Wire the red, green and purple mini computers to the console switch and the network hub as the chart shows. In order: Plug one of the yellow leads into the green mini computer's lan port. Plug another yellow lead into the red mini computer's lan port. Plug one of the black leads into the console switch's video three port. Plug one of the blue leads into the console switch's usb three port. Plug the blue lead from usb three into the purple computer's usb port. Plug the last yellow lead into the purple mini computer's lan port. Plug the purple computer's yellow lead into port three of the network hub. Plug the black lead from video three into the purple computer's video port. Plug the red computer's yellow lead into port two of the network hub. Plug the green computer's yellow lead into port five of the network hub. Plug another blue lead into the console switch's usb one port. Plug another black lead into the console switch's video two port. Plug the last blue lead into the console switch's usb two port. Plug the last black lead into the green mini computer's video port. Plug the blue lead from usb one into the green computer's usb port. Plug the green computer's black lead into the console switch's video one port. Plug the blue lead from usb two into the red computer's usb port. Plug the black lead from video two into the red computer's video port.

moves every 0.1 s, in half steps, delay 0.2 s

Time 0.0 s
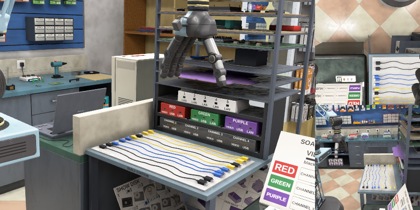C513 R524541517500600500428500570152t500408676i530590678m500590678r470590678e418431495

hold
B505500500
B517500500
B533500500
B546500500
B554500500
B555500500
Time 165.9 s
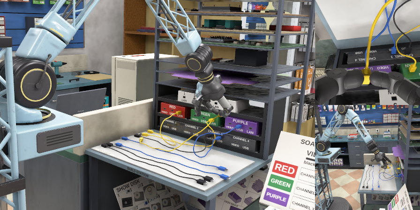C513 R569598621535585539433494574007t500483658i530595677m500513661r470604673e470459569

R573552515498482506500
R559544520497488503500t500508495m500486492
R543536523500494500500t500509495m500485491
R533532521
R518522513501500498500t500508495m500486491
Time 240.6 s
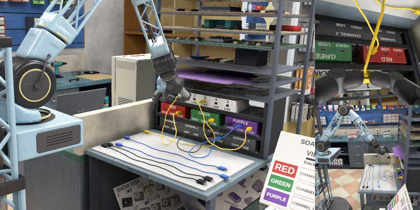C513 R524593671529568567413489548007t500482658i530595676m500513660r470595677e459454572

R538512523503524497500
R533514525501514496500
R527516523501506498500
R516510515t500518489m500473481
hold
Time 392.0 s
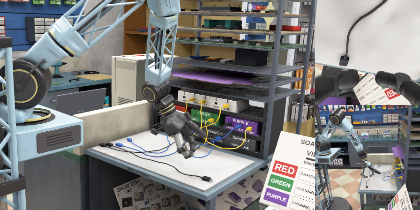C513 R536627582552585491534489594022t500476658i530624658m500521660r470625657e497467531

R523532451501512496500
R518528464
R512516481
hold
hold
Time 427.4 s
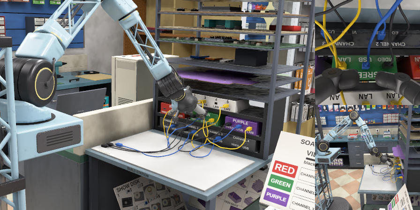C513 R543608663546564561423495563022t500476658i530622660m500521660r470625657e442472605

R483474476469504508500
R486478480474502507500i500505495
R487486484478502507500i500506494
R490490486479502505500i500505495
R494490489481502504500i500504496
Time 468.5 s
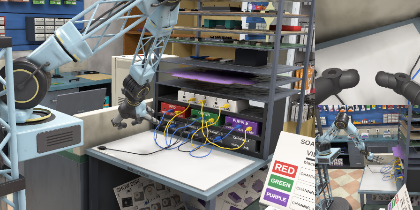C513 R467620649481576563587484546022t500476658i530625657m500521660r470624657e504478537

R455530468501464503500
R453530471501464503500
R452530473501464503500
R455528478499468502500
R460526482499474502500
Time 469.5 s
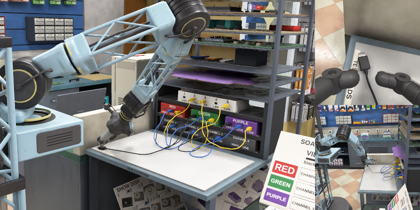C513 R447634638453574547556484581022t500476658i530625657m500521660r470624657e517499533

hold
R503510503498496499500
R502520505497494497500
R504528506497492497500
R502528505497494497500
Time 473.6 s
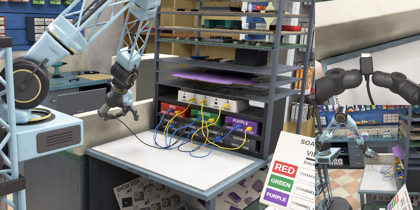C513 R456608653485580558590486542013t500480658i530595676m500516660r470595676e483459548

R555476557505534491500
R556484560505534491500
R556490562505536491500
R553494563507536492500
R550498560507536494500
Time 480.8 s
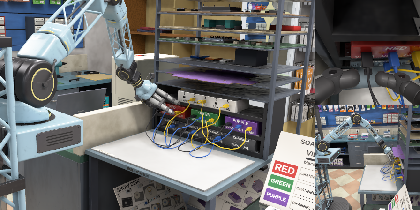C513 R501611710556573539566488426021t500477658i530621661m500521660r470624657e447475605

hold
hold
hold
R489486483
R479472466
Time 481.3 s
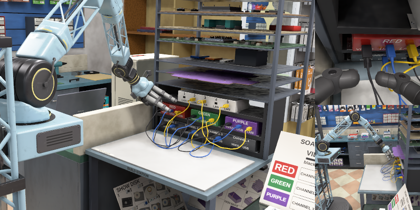C513 R498609708556573538566488426022t500476658i530623659m500521660r470624657e445473604

R475458448501496496500
R480454435502494494500t500498500m500501500
R491450424503492493500t500495500m500505500
R502444417504492489500t500492500m500508500
R513442415506492490500t500489501m500511500
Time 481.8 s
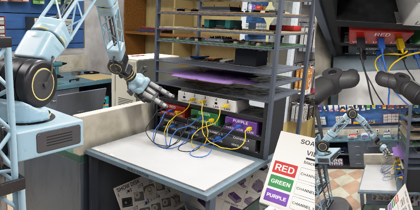C513 R493600696557571541568487428023t500476658i530623658m500522660r470624657e440460593

R521444418509492493500t500488503m500512503
R530446422510494495500t500487509m500512509
R536446422511498498500t500489512m500508511
R537444424513500501500t500489514m500506511
R540446423514500503500m500506508
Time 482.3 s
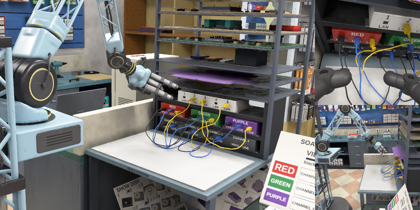C513 R497586677559564550572487432050t500463661i530623658m500536664r470624657e440448578

R539448421514498503500
R537450420512496502500t500497502e494464414
R532454422509494504500t500501499m500501501e488468420
R527458429509492504500t500501499e485472428
R524464436508494501500t500502499
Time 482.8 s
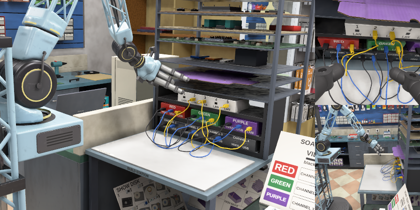C513 R508571655557558558573496432072t500450676i530623658m500546676r470624657e440436551

R520470443504494500500
R513474454
R510478463
R505488481
R502496494
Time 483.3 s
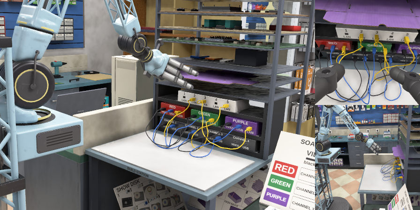C513 R512563641554556563576500436071t500452675i530623658m500546677r470624657e437432539

hold
hold
hold
hold
hold
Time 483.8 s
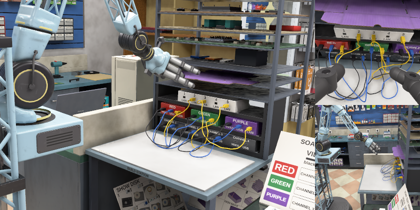C513 R513562638554556563576500436071t500452675i530623658m500546677r470624657e436431537

hold
hold
hold
hold
hold
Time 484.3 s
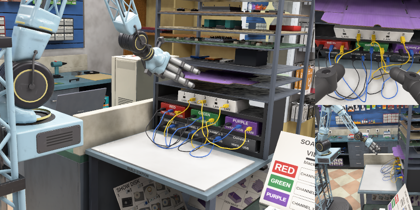C513 R513562638554556563576500436071t500452675i530623658m500546677r470624657e436431537

hold
hold
hold
hold
hold
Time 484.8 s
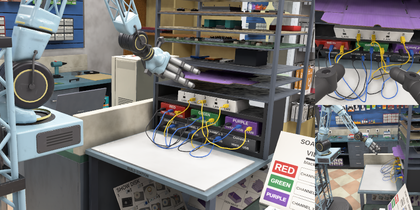C513 R513562638554556563576500436071t500452675i530623658m500546677r470624657e436431537

done
